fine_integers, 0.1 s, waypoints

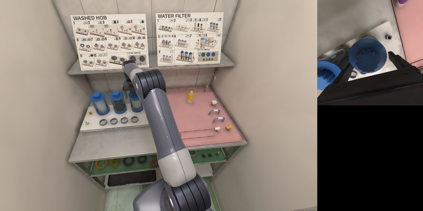R 682 -19 168, 0 -1 -100, -45 -89 0, 106. Base. Camera 16 119 738, 64 -30 -70, -43 -90 0
68235,-1915,16763,30518,-7274,94,10595,0,0,0

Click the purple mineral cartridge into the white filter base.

66785,-1213,18999,30500,-7340,59,10595,-27,-69,0
